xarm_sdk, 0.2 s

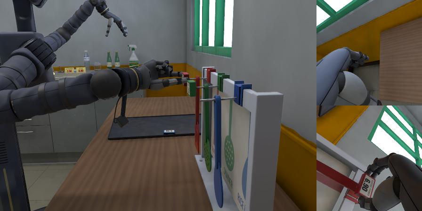R 425 -616 281, 90 -43 3, 43 90 2, 42, tips 14 17 124, 24 74 125, 7 74 124, -10 43 56, -22 42 51. L 522 311 440, 0 0 -100, -100 0 0, 96, tips 15 12 123, 21 -106 124, 4 -106 125, -13 -107 122, -28 -104 102. Base. Camera 61 -1209 377, 42 88 -24, 90 -44 -3
right.set_servo_cartesian([424.6, -615.8, 280.8, 33.1, 87.9, 7.8])
right.set_gripper_position(370)
right.move_thumb(14.2, 17.1, 123.8)
right.move_index(23.6, 73.7, 124.8)
right.move_middle(6.6, 74.0, 124.5)
right.move_ring(-9.9, 43.1, 56.2)
right.move_little(-21.7, 41.6, 50.6)
left.set_servo_cartesian([522.0, 310.6, 440.3, -179.8, -0.1, -90.0])
left.set_gripper_position(850)
left.move_thumb(15.1, 12.0, 123.1)
left.move_index(21.1, -105.7, 124.2)
left.move_middle(4.0, -106.2, 125.3)
left.move_ring(-12.5, -106.9, 121.5)
left.move_little(-28.1, -104.4, 102.2)
base.move(0.0, 0.0, 0.0)

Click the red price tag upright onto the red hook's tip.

right.set_servo_cartesian([435.1, -621.8, 279.8, 32.0, 88.0, 6.4])
right.set_gripper_position(238)
right.move_thumb(17.5, 48.8, 115.2)
right.move_index(22.5, 58.3, 121.6)
right.move_middle(6.1, 59.1, 120.4)
right.move_ring(-10.0, 43.3, 56.1)
right.move_little(-21.4, 41.6, 50.6)
left.set_servo_cartesian([527.2, 308.5, 438.5, -180.0, 0.0, -90.0])
